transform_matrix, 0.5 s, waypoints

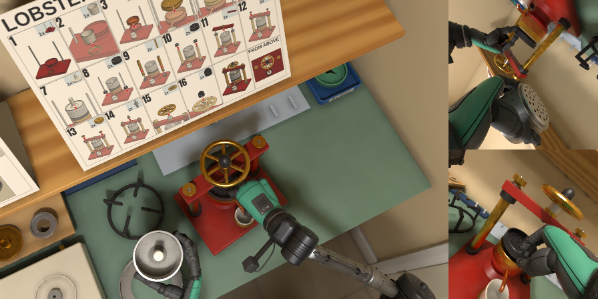R 574 -157 127, 42 4 -91, 91 5 42, 0, tips 15 40 124, 23 54 126, 6 55 125, -11 42 56, -22 42 51. L 537 64 214, 94 26 23, -27 96 0, 96, tips 15 8 124, 21 -104 125, 4 -102 126, -12 -102 123, -28 -105 101. Base. Camera 384 9 1191, 27 -18 -95, -54 -84 1
right matrix: -0.061 0.905 0.421 0.574 0.998 0.047 0.042 -0.157 0.018 0.423 -0.906 0.127; gripper: 0.000; thumb: 0.015 0.040 0.124; index: 0.023 0.054 0.126; middle: 0.006 0.055 0.125; ring: -0.011 0.042 0.056; little: -0.022 0.042 0.051
left matrix: 0.218 -0.267 0.939 0.537 0.064 0.964 0.259 0.064 -0.974 0.004 0.227 0.214; gripper: 0.096; thumb: 0.015 0.008 0.124; index: 0.021 -0.104 0.125; middle: 0.004 -0.102 0.126; ring: -0.012 -0.102 0.123; little: -0.028 -0.105 0.101
base: 0.000 0.000 0.000

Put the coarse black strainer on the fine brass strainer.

right matrix: -0.061 0.905 0.421 0.573 0.998 0.047 0.043 -0.157 0.019 0.422 -0.906 0.119; thumb: 0.017 0.050 0.121; index: 0.023 0.048 0.124; middle: 0.006 0.050 0.123; ring: -0.010 0.042 0.056
left matrix: 0.219 -0.267 0.938 0.537 0.064 0.964 0.259 0.064 -0.974 0.004 0.228 0.214; gripper: 0.081; thumb: 0.013 -0.031 0.126; index: 0.020 -0.085 0.129; middle: 0.004 -0.083 0.126; ring: -0.012 -0.093 0.124
